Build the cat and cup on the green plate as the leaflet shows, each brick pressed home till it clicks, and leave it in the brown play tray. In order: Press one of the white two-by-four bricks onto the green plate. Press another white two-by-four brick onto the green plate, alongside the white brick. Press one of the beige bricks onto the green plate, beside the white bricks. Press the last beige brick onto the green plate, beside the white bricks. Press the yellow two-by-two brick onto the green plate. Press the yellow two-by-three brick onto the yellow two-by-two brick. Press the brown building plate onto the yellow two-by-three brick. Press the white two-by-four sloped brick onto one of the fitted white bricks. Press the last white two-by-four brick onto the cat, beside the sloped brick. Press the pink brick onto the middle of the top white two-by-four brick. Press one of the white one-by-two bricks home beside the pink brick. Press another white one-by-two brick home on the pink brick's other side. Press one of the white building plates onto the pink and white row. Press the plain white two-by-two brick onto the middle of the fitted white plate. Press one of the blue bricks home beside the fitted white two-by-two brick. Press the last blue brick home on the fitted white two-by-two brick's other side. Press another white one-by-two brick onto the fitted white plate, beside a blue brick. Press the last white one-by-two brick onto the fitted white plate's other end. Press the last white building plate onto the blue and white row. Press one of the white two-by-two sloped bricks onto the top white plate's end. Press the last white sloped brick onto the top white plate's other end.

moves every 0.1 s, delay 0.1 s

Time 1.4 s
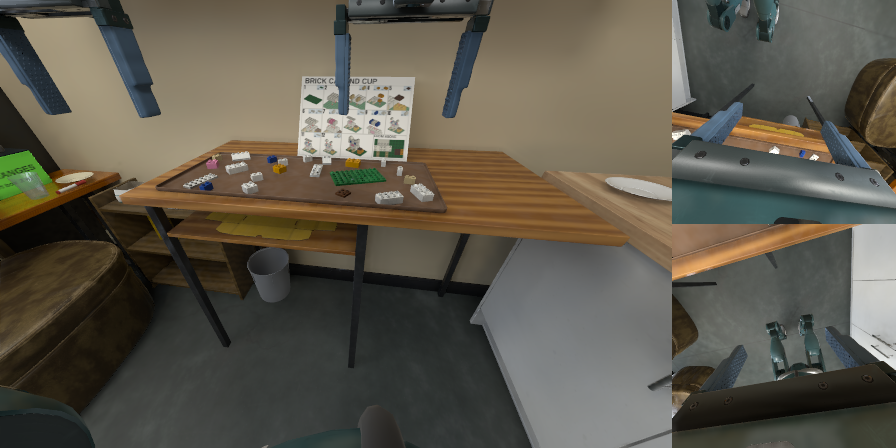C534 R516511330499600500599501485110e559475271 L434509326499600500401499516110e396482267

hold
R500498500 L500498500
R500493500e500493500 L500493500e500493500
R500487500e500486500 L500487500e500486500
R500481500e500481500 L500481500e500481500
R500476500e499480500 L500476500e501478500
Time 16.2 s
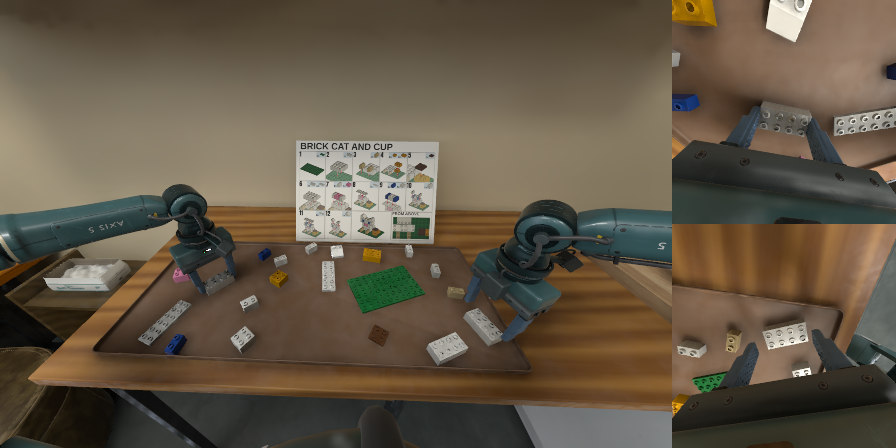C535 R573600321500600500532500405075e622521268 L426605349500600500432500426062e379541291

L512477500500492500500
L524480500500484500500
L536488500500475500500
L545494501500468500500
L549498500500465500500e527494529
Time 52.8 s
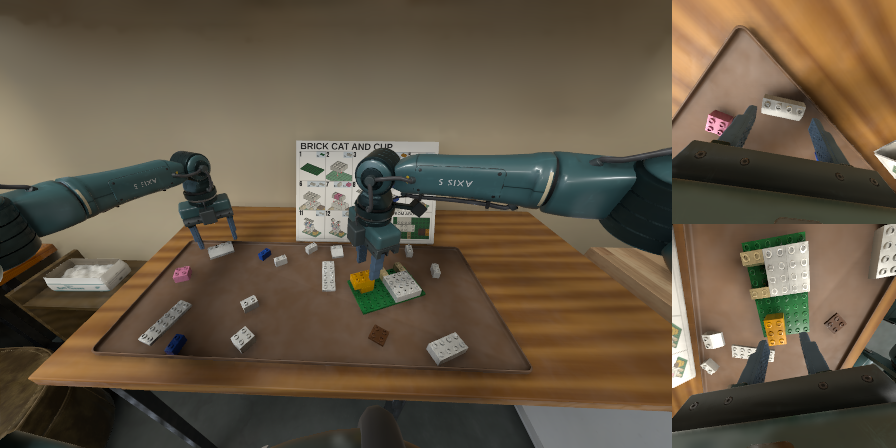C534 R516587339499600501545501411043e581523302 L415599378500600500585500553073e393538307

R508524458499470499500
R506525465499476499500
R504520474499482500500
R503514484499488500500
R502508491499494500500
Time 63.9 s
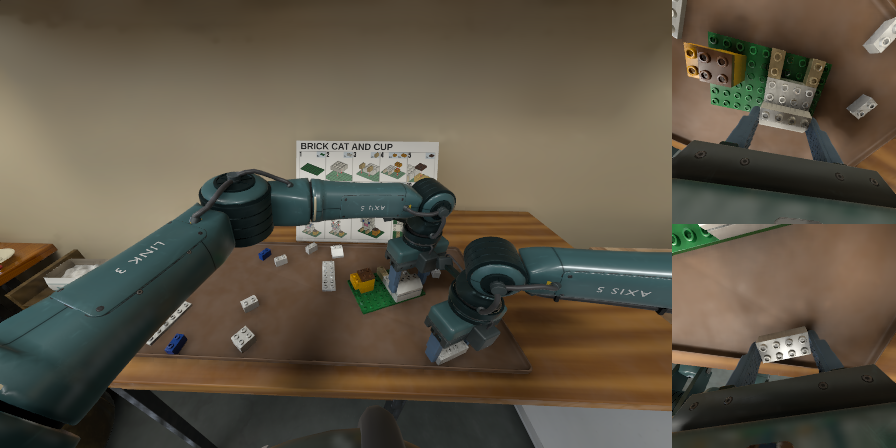C534 R550607309500600501593500536063e617535279 L539600342501600500594499534062e466538322

R501501501500500500500 L501515500
R501500501 L500513500
L500508500
L500503500
L500502500
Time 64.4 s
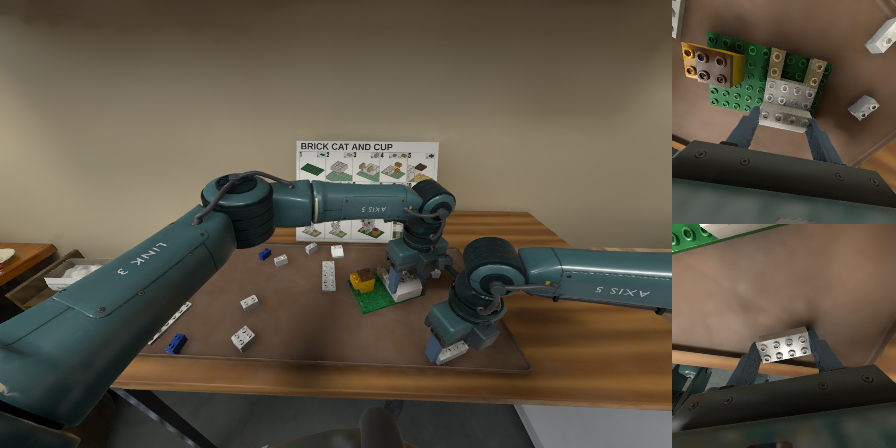C534 R550607309500600500593500535063e617535279 L539600342501600500594499534062e467538322

L500501500
hold
hold
L500501500500500500510
L500501500500500500509
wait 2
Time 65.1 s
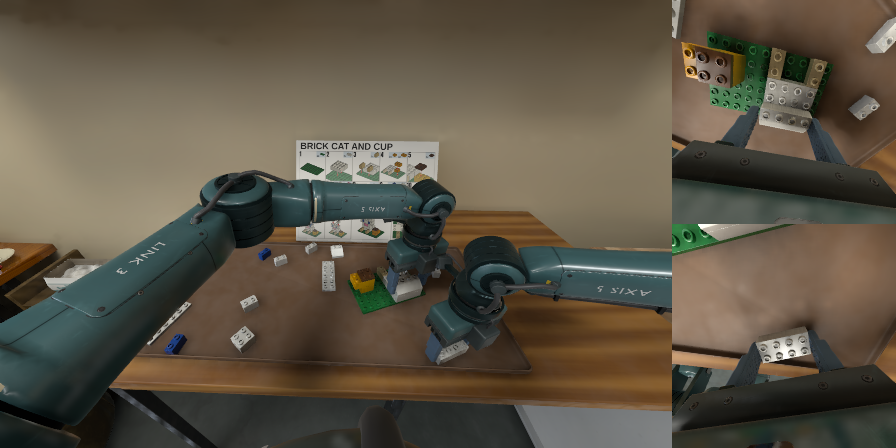C534 R550607309500600500593500535063e617535279 L539600342501600500594499534071e467538322

hold
hold
L500494500
L500484500
L493477501
L480475502
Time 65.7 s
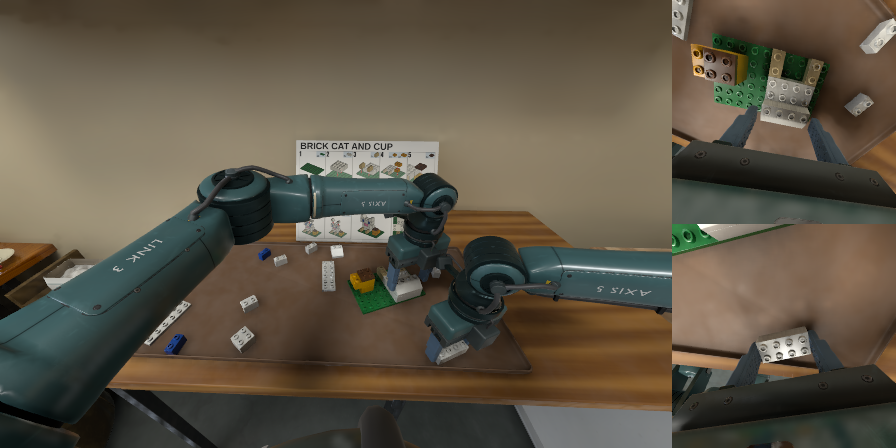C535 R550607309500600500593500536063e617535279 L538596342501600500594499534071e466537322

R500494500 L463481504500500500471e463484507
R500484500 L449490505
R497476507 L440497506
R492474521 L437500506
R486477537 L437501506499500501500
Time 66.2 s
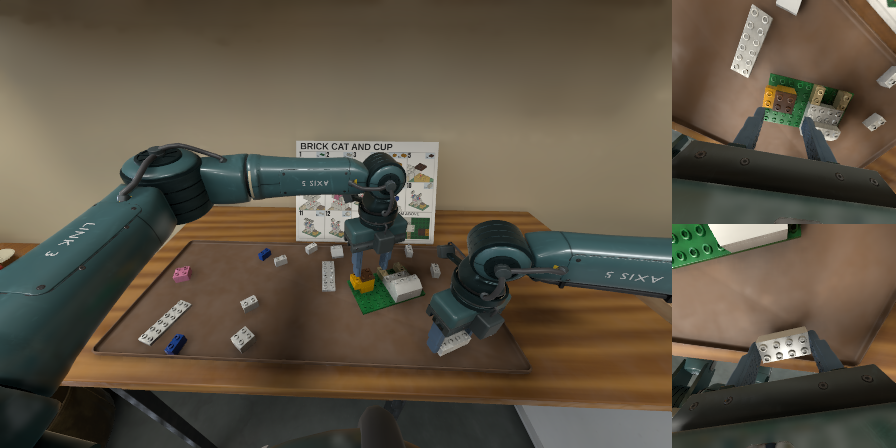C534 R549600311500600500593500536063e617533279 L514589344502600501594498534047e444531325

R481481550500501500500e469487529 L437503506
R478485556e463491532 L438504506
R478488559e461497531 L438505507499500500500
R481494552500500500500 L438506507
R486501537 L439507506
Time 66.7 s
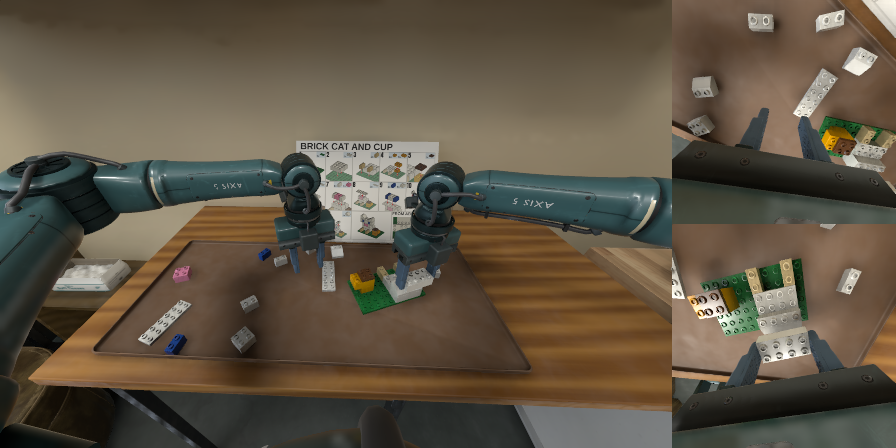C535 R539591339500600499594500535063e601528293 L480591347501600500594499534042e414532319

R491506523501501500500 L438507506
R496507511 L439506506
R499506505 L439506506
L440506506
L438507507
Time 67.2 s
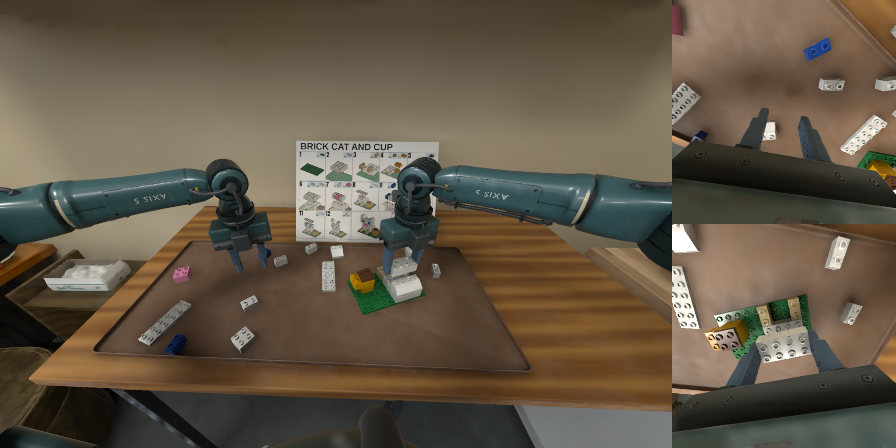C534 R536594348500600500594500534063e592530299 L446595350501600500594499534042e390536304

L439506508
L439506507
L439506507500501500500e484502476
L447506507e488501481
L460504505e493500488
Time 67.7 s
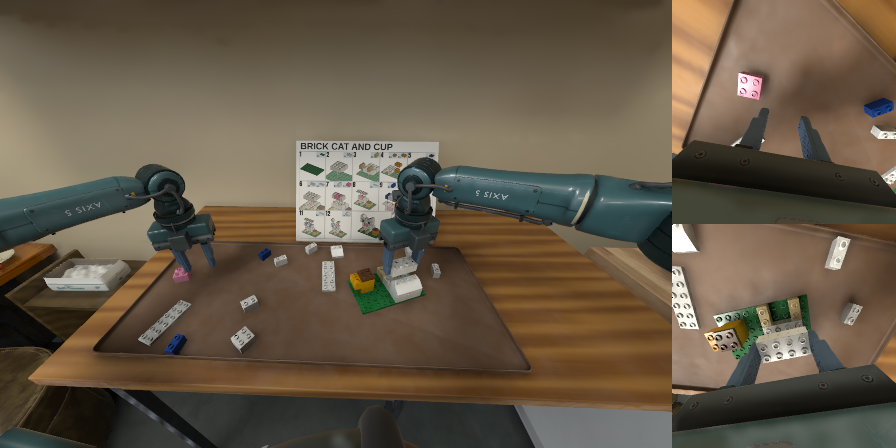C534 R536594348500600500594500534063e592530299 L412598353500600500594500533042e378538289

L474502503
L485501502
L492501501
hold
hold
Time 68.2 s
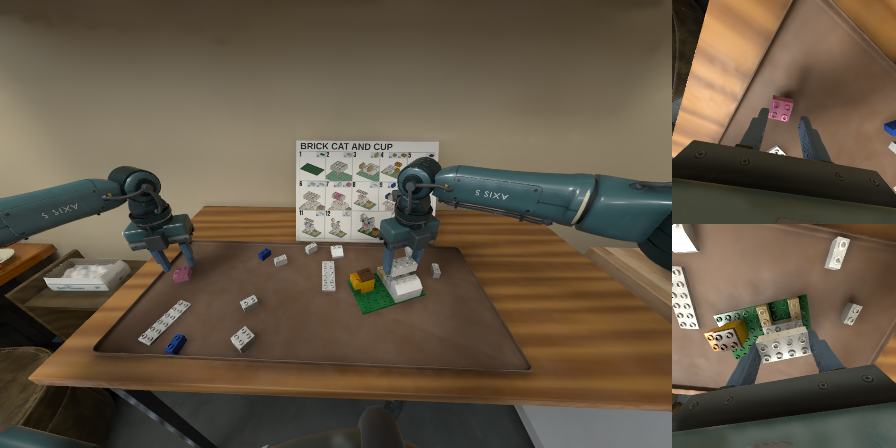C534 R536594348500600500594500534063e592530299 L402599354500600500594500533042e375539285

hold
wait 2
R500504500 L498507500
R500508501500501501500 L496514500
R500513500 L496517500
R500515500 L498514500500501500500
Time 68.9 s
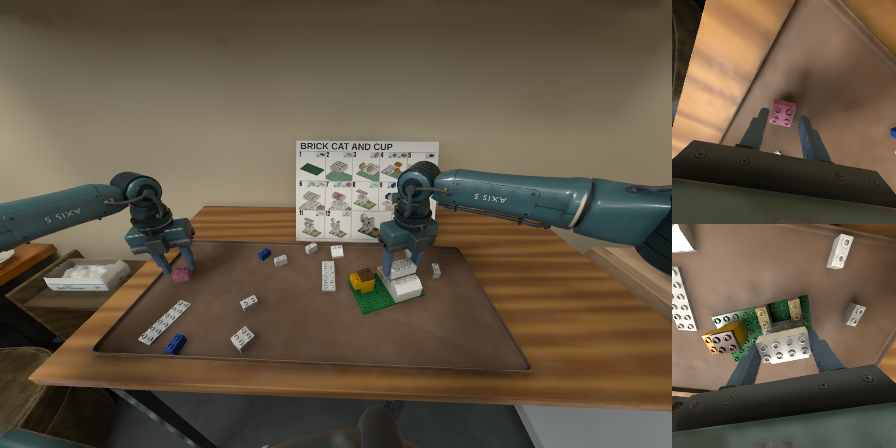C534 R536596348499600500594501533063e592531299 L401603354500600500594500533042e375539285

R500513499 L500509500
R500508499 L501505500
R500503500
R500502500 L500500500
hold
L500500500
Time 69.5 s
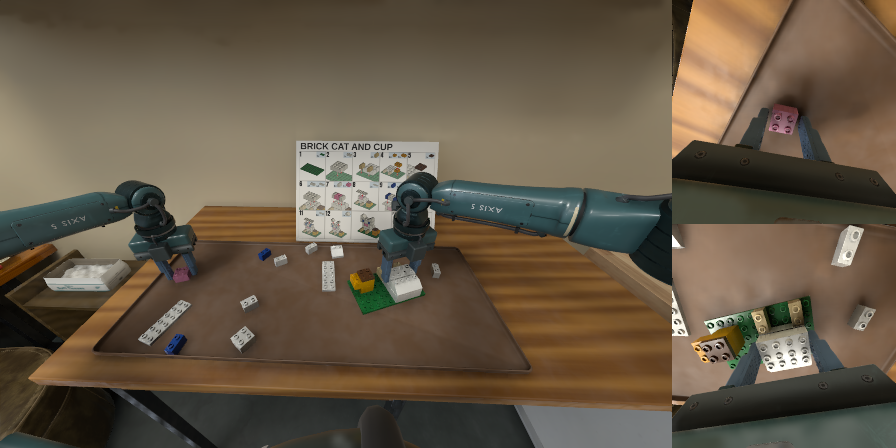C534 R536600348499600500595501533063e592534299 L400606354500600500595500532042e375540285

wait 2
R500505500 L500500500500500500460
R500509500 L500500500500500500460
R500513500 L500500501500500500461
R500516500
R500515500
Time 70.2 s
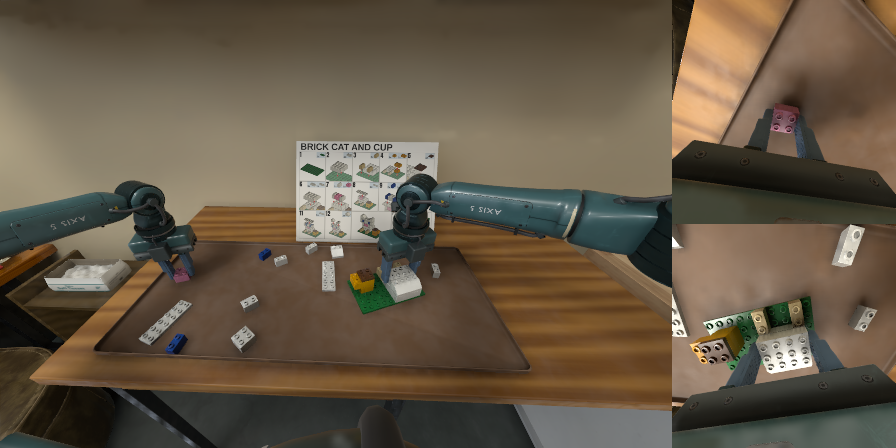C534 R536601348499600501595500533063e592535300 L400606355500600501595500532031e375540285

R500513500 L500501501
R500508500
R500502500
R500501500
hold
hold
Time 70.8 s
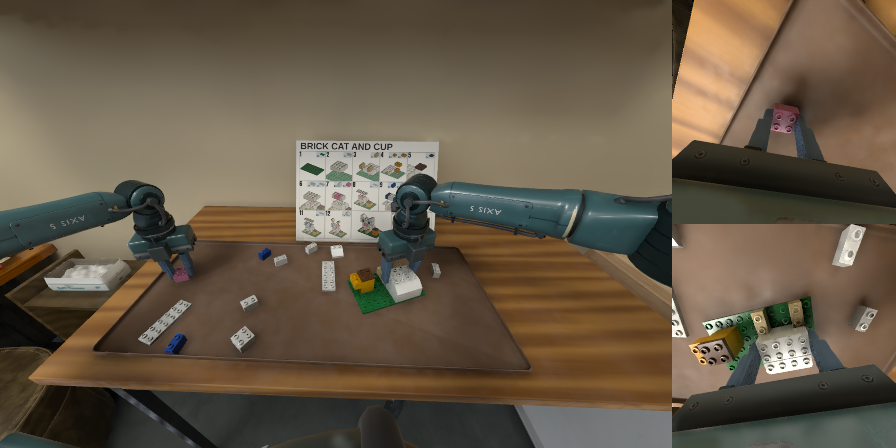C534 R536601348500600501595500533063e592534299 L400606354500600500595500532030e375540285

R500501500499500500510 L500490500
R500501500499500500509 L502479500
L514476499
R500498500 L528479498
R500489500 L544486498
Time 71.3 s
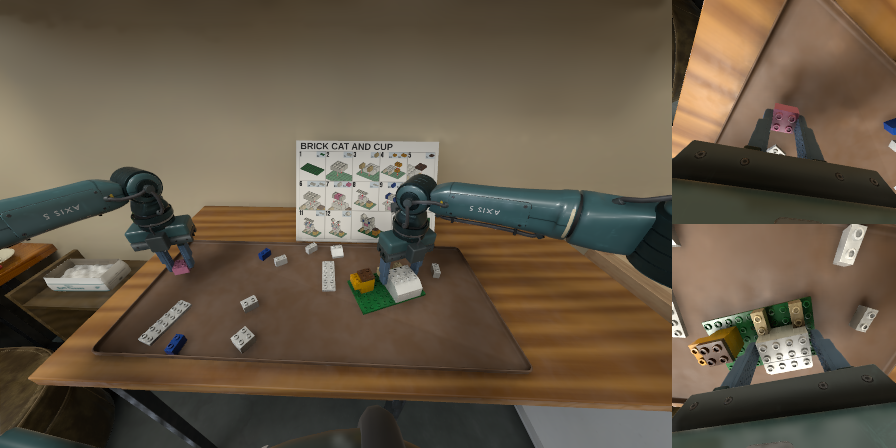C534 R536601348500600500594500533072e592535299 L405598354500600501595500532030e375539285

R501480499501501500500 L556492497
R503476495501506500500 L561495496e519493527
R506477490500513500471e508483493 L562495496499500500500
R510486485500522500500e513486490 L560494497
R513496480500530500500 L561495497500500500500
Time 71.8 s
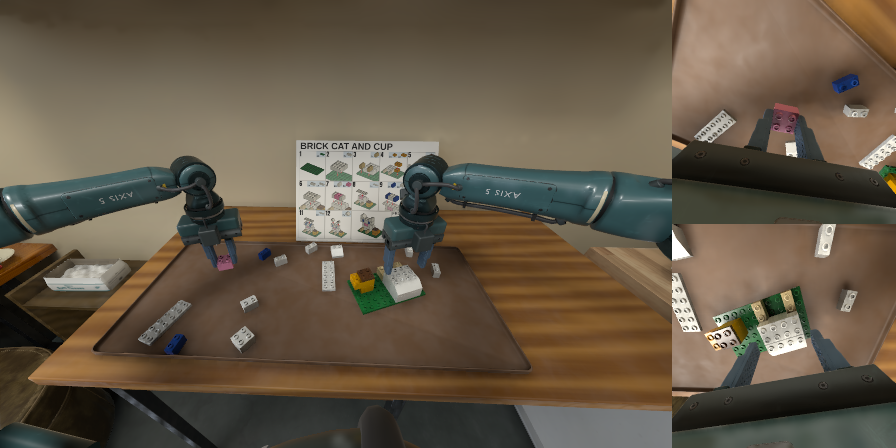C534 R537591345500600501598500519068e594529297 L436594353500600500595500532030e384536297

R515501478500533500500 L561495497
R515500477500533500500 L562495497
R515501477500533500500 L561494497
R515502477500533500500 L561495497500500500500
R515503478500533500500 L560495497e546494523
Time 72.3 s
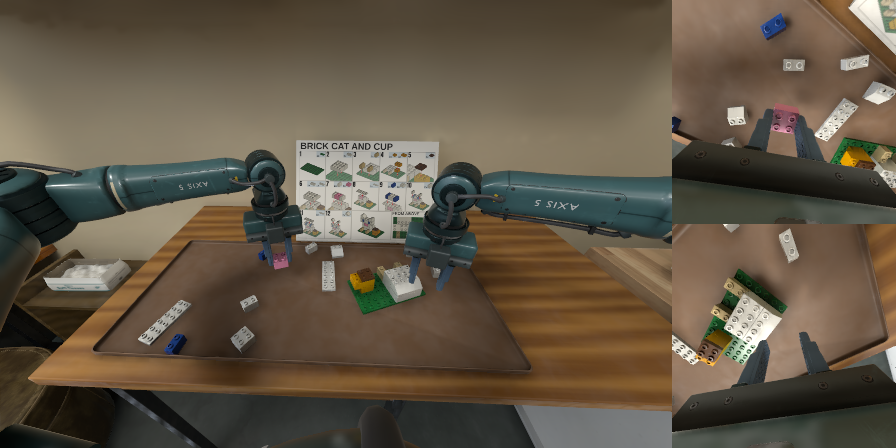C534 R545591333500600501592500460043e605526290 L469591352500600500595500532030e402533313

R515503477500534500500 L562495497501500500500e550492520
R514503477500534500500 L562495498
R514503477500533500500 L561495498
R515503478500533500500e516498481 L561496498
R515503478500533500500e515496480 L562498497
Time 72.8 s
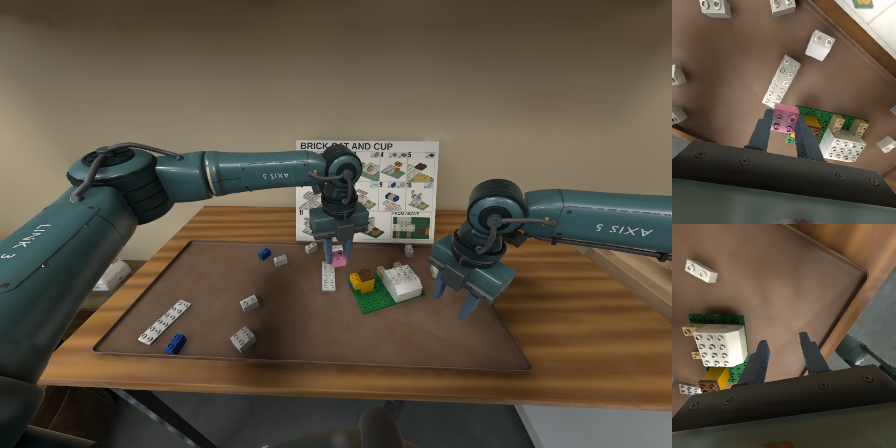C535 R553592320500600500551500414043e614526280 L503588351500600500595501532030e430531324

R515503477500533500500 L562501497
R514503478500532500500 L559503498
R511503482500526500500 L547504499
R508502487500518500500 L532505499
R504501493500511500500 L517504500
